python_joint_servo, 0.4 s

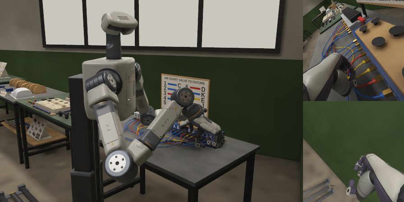R joints 27 38 -14 127 34 -103 32, 499 -256 318, 0 0 -100, 100 0 0, 16, tips 17 25 106, 17 69 108, 6 44 74, -10 41 66, -22 40 60. L joints 7 30 12 83 -7 -114 124, 368 575 72, 7 11 -99, 82 -57 0, 0, tips 15 -42 106, 19 -51 108, 7 -44 64, -10 -42 57, -22 -41 52. Torso joints 885. Base. Camera 479 -1259 728, -19 96 -22, 98 20 0
right.servo_j([0.477, 0.657, -0.239, 2.223, 0.591, -1.806, 0.562])
right.gripper.move(0.016)
right.move_thumb(0.017, 0.025, 0.106)
right.move_index(0.017, 0.069, 0.108)
right.move_middle(0.006, 0.044, 0.074)
right.move_ring(-0.010, 0.041, 0.066)
right.move_little(-0.022, 0.040, 0.060)
left.servo_j([0.114, 0.515, 0.210, 1.454, -0.130, -1.989, 2.170])
left.gripper.move(0.000)
left.move_thumb(0.015, -0.042, 0.106)
left.move_index(0.019, -0.051, 0.108)
left.move_middle(0.007, -0.044, 0.064)
left.move_ring(-0.010, -0.042, 0.057)
left.move_little(-0.022, -0.041, 0.052)
torso.move(0.885)
base.move(0.000, 0.000, 0.000)

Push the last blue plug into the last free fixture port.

right.servo_j([0.480, 0.656, -0.241, 2.224, 0.590, -1.809, 0.564])
right.move_middle(0.006, 0.044, 0.075)
left.servo_j([0.382, 0.313, 0.173, 1.269, -0.392, -2.003, 2.144])
left.gripper.move(0.001)
left.move_thumb(0.017, -0.041, 0.105)
left.move_index(0.020, -0.052, 0.107)
left.move_middle(0.007, -0.045, 0.063)
left.move_ring(-0.010, -0.043, 0.056)
left.move_little(-0.022, -0.042, 0.050)
